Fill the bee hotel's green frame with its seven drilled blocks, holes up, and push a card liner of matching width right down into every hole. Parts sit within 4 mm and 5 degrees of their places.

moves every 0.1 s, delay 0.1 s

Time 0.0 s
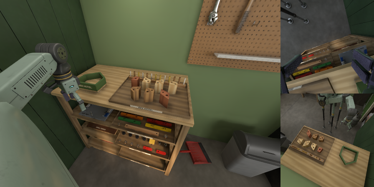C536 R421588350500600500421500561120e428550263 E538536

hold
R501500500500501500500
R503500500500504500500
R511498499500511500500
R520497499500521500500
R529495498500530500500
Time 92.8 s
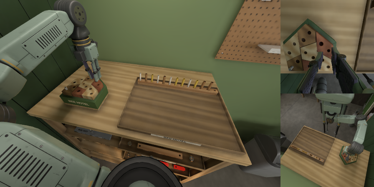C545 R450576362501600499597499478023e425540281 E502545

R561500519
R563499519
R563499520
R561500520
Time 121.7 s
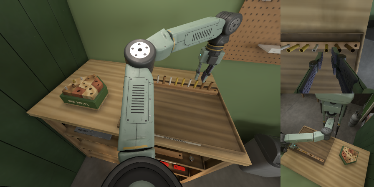C545 R581584368501600500597499477022e500541331 E502545

hold
R499504500
R499509501
R499512501
R499512501
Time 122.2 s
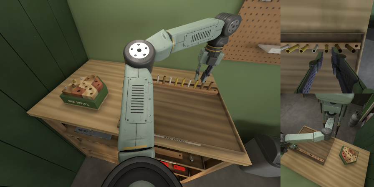C545 R581587368501600500597499477022e499542332 E502545

R500509500
R500505500500500500487
hold
hold
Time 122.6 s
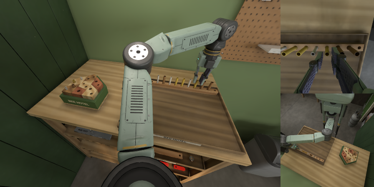C545 R580590368501600500597499477019e498543332 E502545

hold
hold
R500498500
R500494500500500500497
R500484499
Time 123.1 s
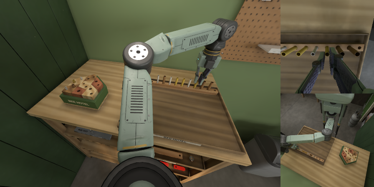C545 R580589368501600500597499477012e498543332 E502545

R499473499
R494463500
R485458501
R470456501
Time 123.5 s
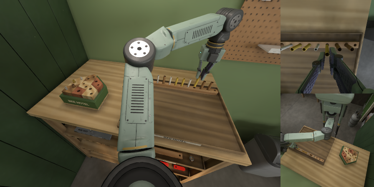C545 R579578368501600500597499477012e499537329 E502545

R455459501
R444470500
R437481500
R436492500499500501500
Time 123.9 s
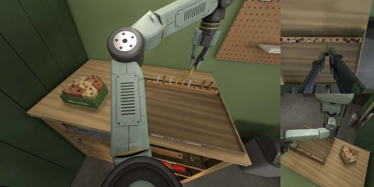C545 R560563368501600500597499477012e483531324 E502545

R436498501
R436502500
R436502500
R435501500
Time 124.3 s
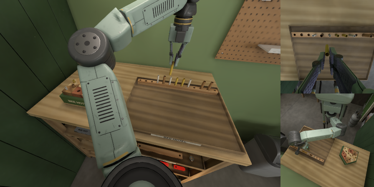C545 R533562369501600500597499477012e462532316 E502545

R435501500
R434501500
R436501500
R436501501e469512479
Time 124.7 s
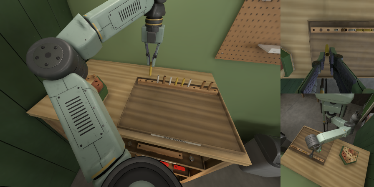C545 R507562369501600500597499477012e446535307 E502545

R436501500
R435501500
R436500500
R436501501
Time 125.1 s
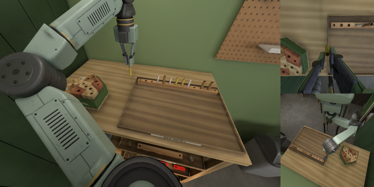C545 R480562369501600500597499477012e435539298 E502545

R436501500
R435501500
R435500500
R438501500e492500487
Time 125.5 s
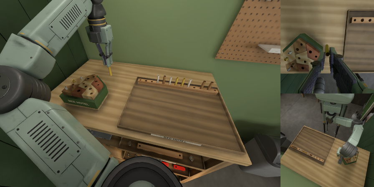C545 R453562369501600499597499477012e429542291 E502545

R442501500e495498490
R452502501e497499494
R462504501
R478504501
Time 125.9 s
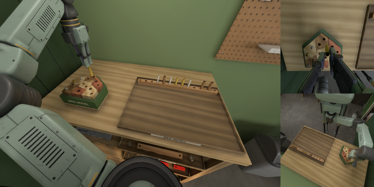C545 R431563369501600499597499477012e428542288 E502545

R489503500
R497501500
hold
hold
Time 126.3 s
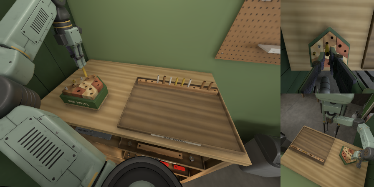C545 R426564369501600499597499477012e427543288 E502545

R500500502
R500501504
R501503504
R501506503500500499500
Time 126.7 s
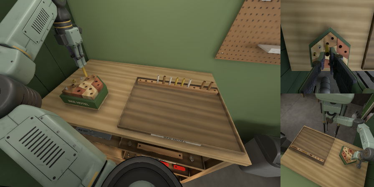C545 R426565370500600499597499477012e428543289 E502545

R501510501
R500514500
R500517500
R500519500e495504493
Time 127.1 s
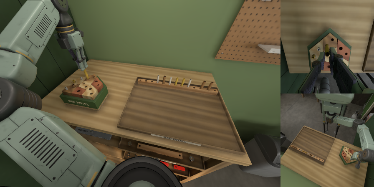C545 R427570370501600500597499477012e426546288 E502545

R500521500e496500490
R500520500
R500520500
R500520500
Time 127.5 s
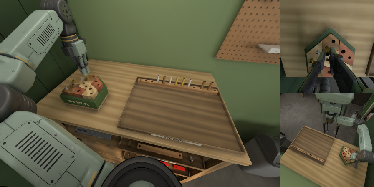C545 R427578370501600499597499477012e424547285 E502545

R500519500
R500514500
R500509500
R500505500
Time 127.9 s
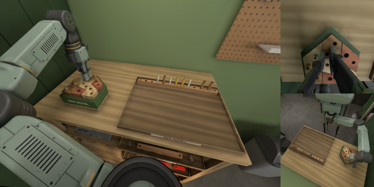C545 R427584370501600499597499477012e422550284 E502545

hold
hold
R500502500500500500504
hold
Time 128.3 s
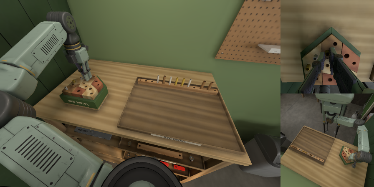C545 R427584371501600500597499478013e422550284 E502545

hold
hold
R500497499
R500494500
R504487500
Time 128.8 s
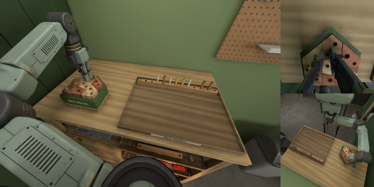C545 R427584370501600500597499478016e422549284 E502545

R510479501
R522479503
R538485505
R552494506500500500504
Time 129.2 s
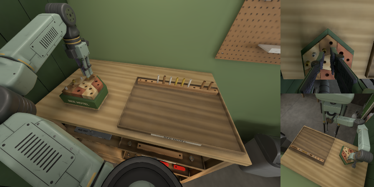C545 R433577371501600500597499478016e425545287 E502545

R559498506
R563499506
R565500507
R564500507
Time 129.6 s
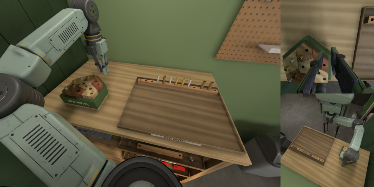C545 R457576373501600500597499478020e430543293 E502545

R563500507
R564499506
R564499507
R564500507
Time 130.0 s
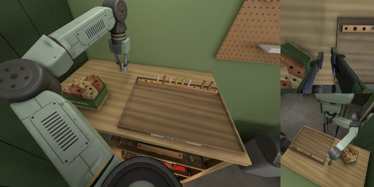C545 R484576376501600500597499478020e440540304 E502545

R564502507500500500500
R562507506
R563515506
R555521506
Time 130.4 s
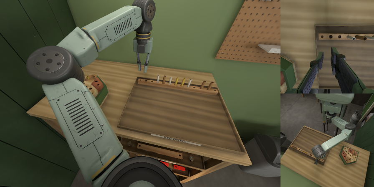C545 R510577379500600500597500478020e453539315 E502545

R543520505
R530514503
R517507502
R507502501
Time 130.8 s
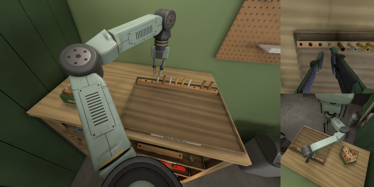C545 R526584380500600500597500478020e461541321 E502545

hold
hold
hold
R499503500
R498508500
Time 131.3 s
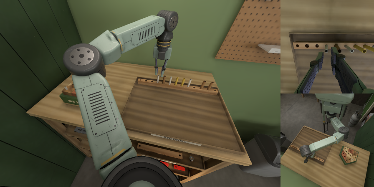C545 R528585380501600500597499478020e461541321 E502545

R498511501
R499511501
R500508500
R500505500500500500489
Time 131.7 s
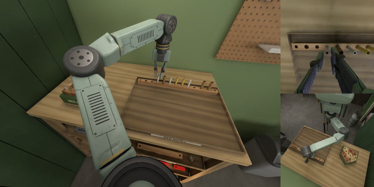C545 R527589381501600500597499478020e460543321 E502545

R500502500
hold
hold
R500499500
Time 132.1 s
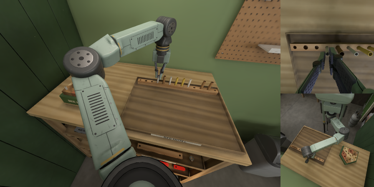C545 R527590381501600500597499478010e460543321 E502545

R500497500
R500493500500500500497
R500483500
R498472500
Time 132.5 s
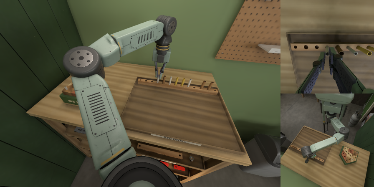C545 R527588381501600500597499478010e460541321 E502545

R493461499
R484455496
R468457493
R452461490
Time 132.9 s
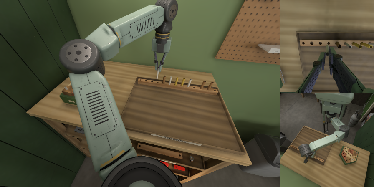C545 R523572380501600500597499477009e460535317 E502545

R441473488
R438486486
R435496486
R436499486
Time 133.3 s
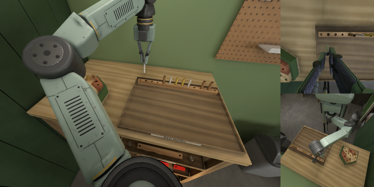C545 R499562375501600500597499478009e446533305 E502545

R436501486
R435501486
R434501485
R436501485
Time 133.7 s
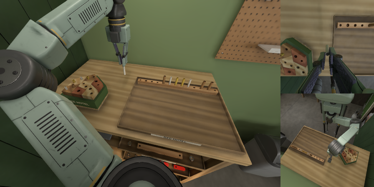C545 R472562369501600500597499477009e433536292 E502545

R435501486
R437500487
R436500486
R440501487
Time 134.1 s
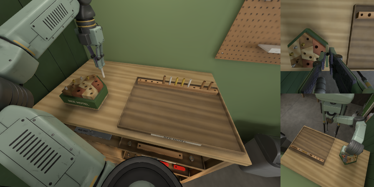C545 R445562363501600500597499478009e426539282 E502545

R449503489
R461505491
R477504495
R488502498
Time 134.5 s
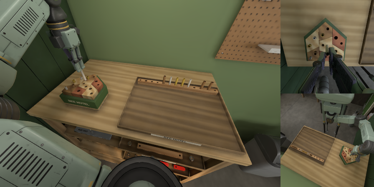C545 R426563359501600500597499478009e423541277 E502545

R496501500
hold
hold
hold
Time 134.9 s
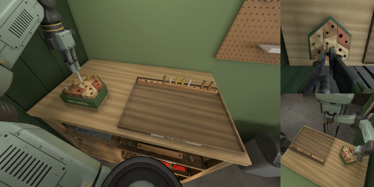C545 R424564358501600500597499478009e423541277 E502545

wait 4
R501500502
R502501503
R501504503
R501507502
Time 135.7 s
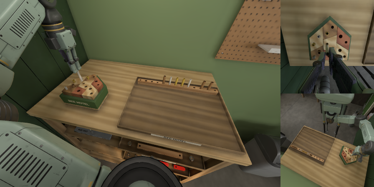C545 R425564359501600500597499478009e423542278 E502545

R500510500
R500513500
R500517500
R500519500e496505495
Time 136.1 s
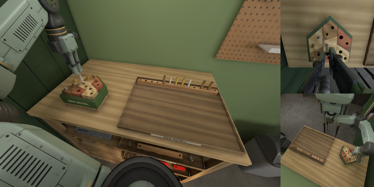C545 R425569360501600500597499478009e421544277 E502545

R500521500e497501493
R500520499e497501493
R500520499
R500520500
